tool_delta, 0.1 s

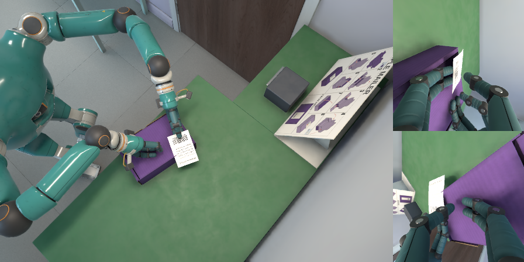R -182 1064 296, 58 81 5, -81 58 -6, 14, tips 0 -16 145, 12 15 147, -12 15 147. L -104 1055 355, 24 54 -81, 16 -84 -51, 18, tips 0 18 146, 12 -17 147, -12 -17 147. Base. Camera 1159, -4 95 32, 100 4 0

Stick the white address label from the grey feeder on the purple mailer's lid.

R501502504500500500506t500500500i500508502m500503500 L501500501500500500499t500499500i500501500m500501500 B500500500
